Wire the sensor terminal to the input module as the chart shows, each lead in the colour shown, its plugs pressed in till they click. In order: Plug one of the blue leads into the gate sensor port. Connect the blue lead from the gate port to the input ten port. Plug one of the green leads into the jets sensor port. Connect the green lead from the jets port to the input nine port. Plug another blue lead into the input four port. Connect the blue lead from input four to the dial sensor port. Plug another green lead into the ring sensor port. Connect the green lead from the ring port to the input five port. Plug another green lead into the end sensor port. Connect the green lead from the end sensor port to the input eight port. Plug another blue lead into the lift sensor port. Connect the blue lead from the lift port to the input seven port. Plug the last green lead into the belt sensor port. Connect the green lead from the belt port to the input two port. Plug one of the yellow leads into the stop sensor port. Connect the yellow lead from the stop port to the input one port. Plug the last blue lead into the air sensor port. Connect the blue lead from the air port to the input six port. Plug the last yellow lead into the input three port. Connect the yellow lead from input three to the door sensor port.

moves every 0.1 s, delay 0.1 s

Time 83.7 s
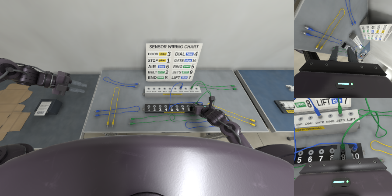C560 R588660328500571571600500500013e601597204 L411616333565572522554435554029e368548243 E500560

R502504499
R502507499
R502509498
R502512497
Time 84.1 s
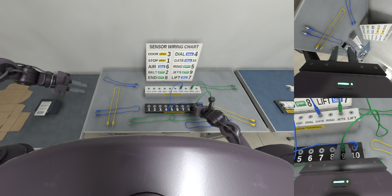C560 R588661329500570571600500500013e601597204 L411616333565572522554435554029e368548244 E500560

R502514497
R502515496
R502513496
R502514495
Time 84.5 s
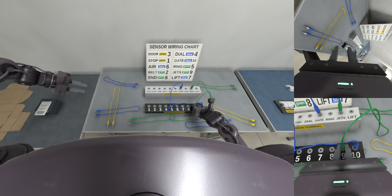C560 R588662329500569573600500500013e601597204 L411616334566572522554435554029e369548244 E500560

hold
R502510497
R502505498
R502504498
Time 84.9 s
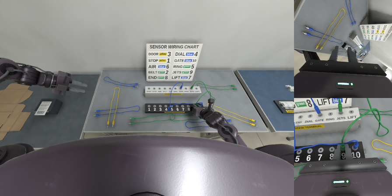C560 R588662329500568573600500500013e601597204 L411616334566572522554435554029e369548244 E500560

hold
hold
hold
R501500499500500500500
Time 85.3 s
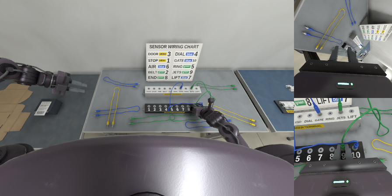C560 R588662328500570572600500500013e601597204 L411616334565572522554435554029e368548244 E500560

hold
hold
hold
R501500499500500500516
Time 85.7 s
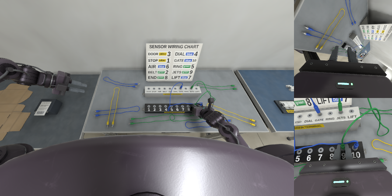C560 R587662328500570572600500500013e601597203 L411616333565572522554435554029e368548243 E500560

hold
hold
hold
hold
hold
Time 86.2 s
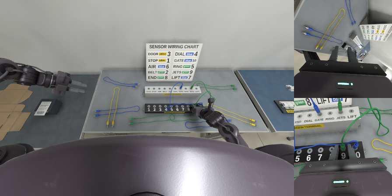C560 R587662328500570572600500500029e601597204 L411616333565572522554435554029e368548243 E500560

R500499498
R501490491499500500500
R502479482
R501466484
R501455493500500501500e508485492
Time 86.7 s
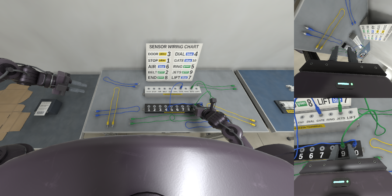C560 R587656323500571571600500500029e602591198 L411616333565572522554435554029e368548243 E500560

R501448506501497503500e513490506
R501447517501494505500
R502449526502491508500
R503451531503488510500
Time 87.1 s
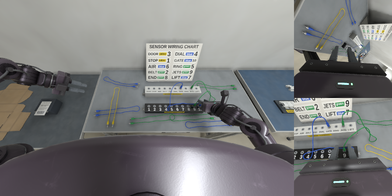C560 R588633328492569572600505506029e611587205 L411616334565572522554435554029e368548244 E500560

R503456533504485513500
R503461532505483516500
R503472519505482517500
R504484502505482516500
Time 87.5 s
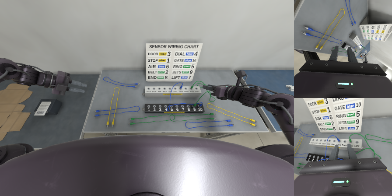C560 R588617340465561571594522527029e618583217 L411616333565572522554435554029e368548243 E500560

R504498481504488510500
R503509466
R500510471
R499503488
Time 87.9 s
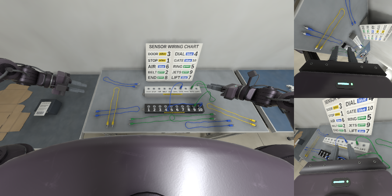C560 R590616333445551566583534544029e615585212 L410616333565573522554435554029e368548243 E500560

hold
R501501502500500500500
hold
hold
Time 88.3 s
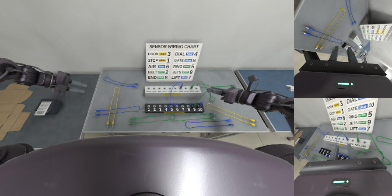C560 R590616332445551566583534544029e616585212 L411616333565572522554435554029e368548243 E500560

B505500500
B515500500
B527500500
B536500501
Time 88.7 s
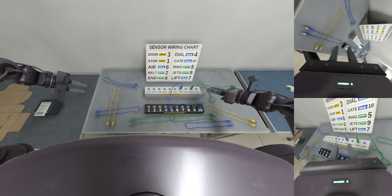C560 R590616333445550566583533544029e616585215 L410615334565572522554435554029e368548246 E500560

B543500501
R500501503 B546499500
B545499500
B539500500
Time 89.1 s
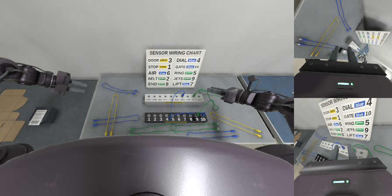C560 R590616332445551566583534544029e616584212 L411616334565572522554435554029e368548243 E500560

B531500500
B520500500
B509500501
hold
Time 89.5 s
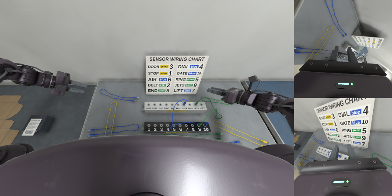C561 R590616331445551566583534544029e615585210 L410616332565573521554436554029e368547241 E500560

hold
hold
hold
hold
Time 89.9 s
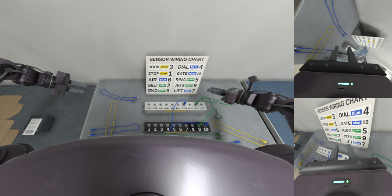C560 R590616332445551566583534544029e616585213 L410616333565572522554435554029e368548244 E500560

hold
hold
hold
hold
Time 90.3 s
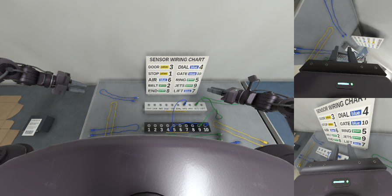C560 R590616332445551566583534544029e616585212 L411616333565572522554435554029e368548243 E500560

L514500501496498499500
L530503505491495498500
L542513508487493496500
L547522508483491496500
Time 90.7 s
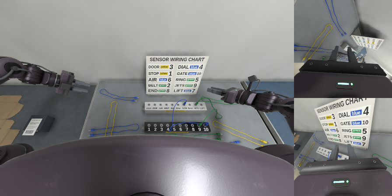C560 R590616332445551566583534544029e616585213 L419617335566573518549440563029e369552249 E500560

L548528507481489496500
L547531507481489497500
L547533507481490497500
L546534507481490497500
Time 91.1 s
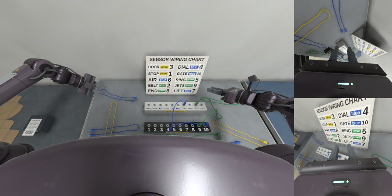C560 R590616332445551566583534544029e616585212 L440630339568573507534459584029e374565264 E500560

L545535506482490499500
L544535507483490499500
L542537506483491499500
L538538505485492500500
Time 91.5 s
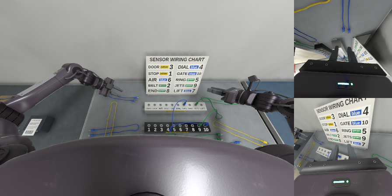C560 R590616332445551566583534544029e615585212 L460647342570571497520484597029e387578278 E500560

L530535504489494501500
L521530503493496501500
L510517501
L501504499500499500500
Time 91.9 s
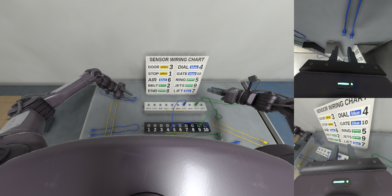C560 R590616332445551566583534544029e615585211 L472660344570571491513500599029e396584285 E500560

L498499499
hold
L499501499500500500496
L499512500500501500500
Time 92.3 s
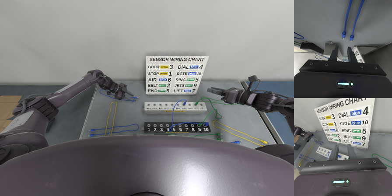C560 R590616332445551566583534544029e615585212 L473662344570571492512500599029e397585285 E500560

L499522499
L499523499
L499519499
L499514498
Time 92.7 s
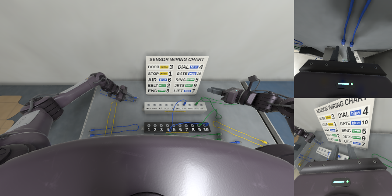C560 R590616332445551566583534544029e615585212 L472669344570571491513500599025e401587286 E500560

L499509498
L500504499
L500502499
L499501499
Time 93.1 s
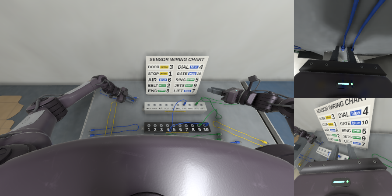C560 R590616332445551566583534544029e615585212 L473674344570571491513500599025e403589287 E500560

hold
L499500499500500500476
hold
hold
hold
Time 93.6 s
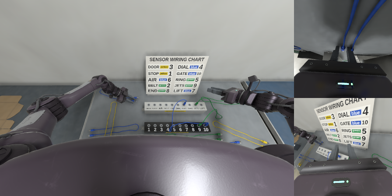C560 R590616332445551566583534544029e615585212 L473674344570571491513500599015e403589287 E500560

hold
hold
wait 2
L501484500e494492502
L503466501502502500500
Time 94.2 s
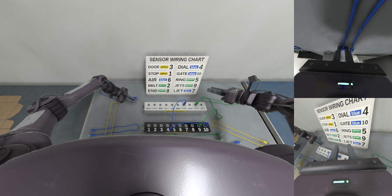C560 R590616332445551566583534544029e615585212 L473674344570571491513500599013e403589287 E500560

L509454504507505500500
L516450505513508499500
L520454505518512499500
L521462503521515500500
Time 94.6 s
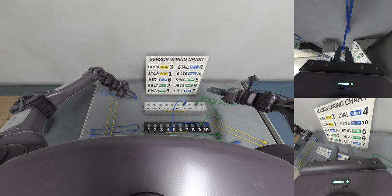C560 R590616332445551566583534544029e615585212 L478654346570572495522486597013e397583286 E500560

L522471500522515501500
L522477498522515501500
L521481495522515501500
L520484493522515502500
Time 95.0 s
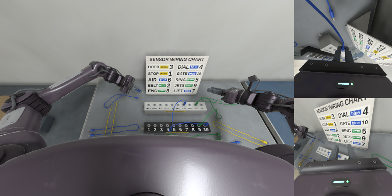C560 R590616332445551566583534544029e615585212 L488642346568573503543456579013e394579287 E500560

L519487491522515503500
L520489489522515503500
L520491487522515504500
L520493485522515505500
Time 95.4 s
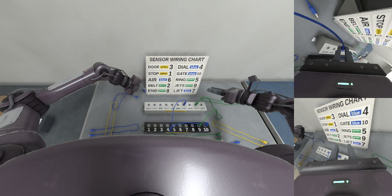C560 R590616332445551566583534544029e615585212 L497636343567574513561437548013e393578287 E500560

L520495483521516505500
L520496482521516505500
L519498480521515506500
L519499478521515507500
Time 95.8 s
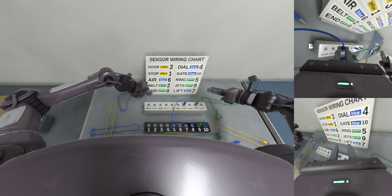C560 R590616332445551566583534544029e615585212 L507635335564574521574433509013e394578287 E500560

L520500476521515508500e508501507
L520502475521515508500e510502508
L519505473520515509500
L519507470520515509500
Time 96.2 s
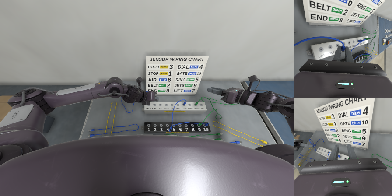C560 R590616332445551566583534544029e615585212 L517636323561573531579449467013e399579291 E500560

L520509468520515510500
L520511465520515510500
L521515462520516511500
L521519461519515511500e531506514
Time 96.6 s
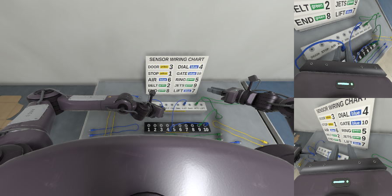C560 R590616332445551566583534544029e615585212 L525640310558572539575472440013e404583293 E500560

L519523461516512510500e537502518
L515526465513510508500e541499519
L509526475508506505500e535498514
L504523486503503502500e525500507
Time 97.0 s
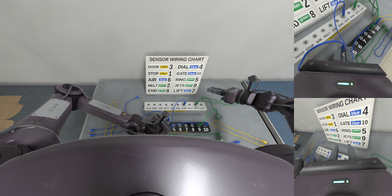C560 R590616332445551566583534544029e615585212 L533651295555571545565498424013e420585300 E500560

L501514493501501501500
hold
hold
hold
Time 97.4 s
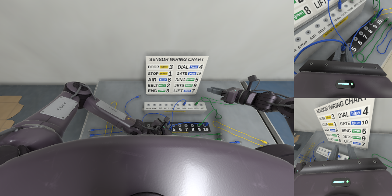C560 R589616332445551566583534544029e615585212 L534656293554571545564500423013e427585302 E500560

hold
L499504498
L499508498
L499508499
